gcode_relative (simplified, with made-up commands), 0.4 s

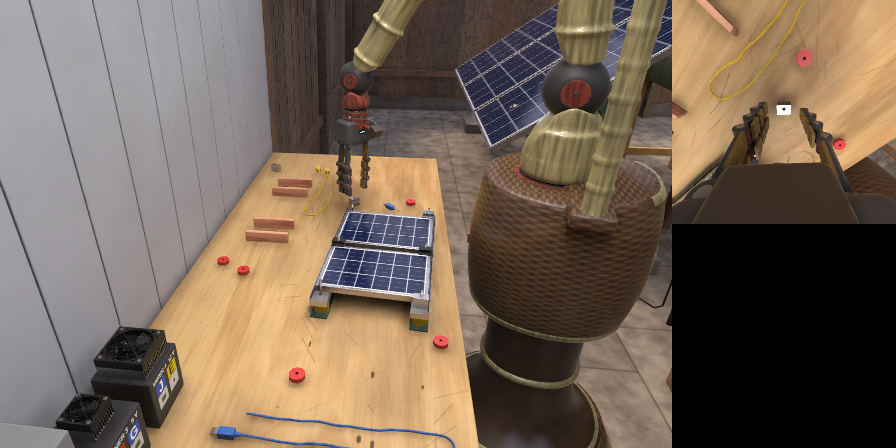R 516 -15 64, 0 0 -100, -52 -86 0, 51. Base. Camera 136 1117 584, 32 -82 -47, -93 -36 -1

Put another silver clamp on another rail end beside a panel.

G91 G1 X0.1 Y0.7 Z-13.6 A-0.1 B-0.4 C0.0 S43.3
